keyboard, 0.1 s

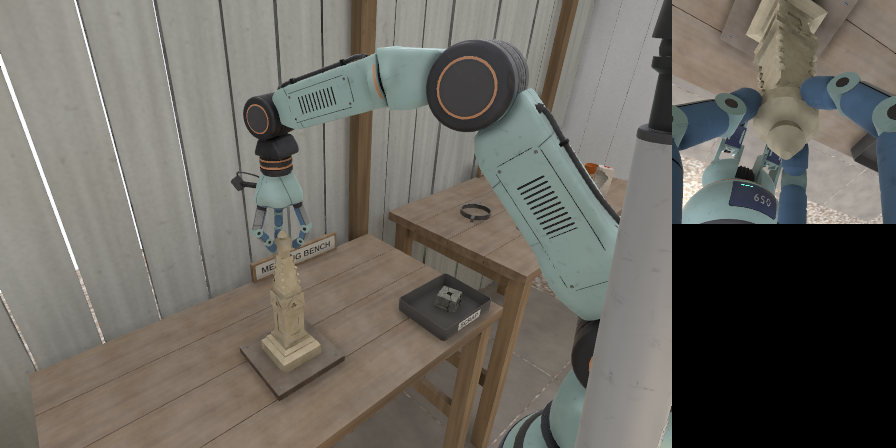R -108 404 694, 1 100 -1, 78 0 63, 33, tips 0 -24 146, 25 5 145, -16 19 145. Base. Camera 720, 0 46 89, 100 0 0

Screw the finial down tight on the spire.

> x15 index -1 2 0 middle -2 -2 0
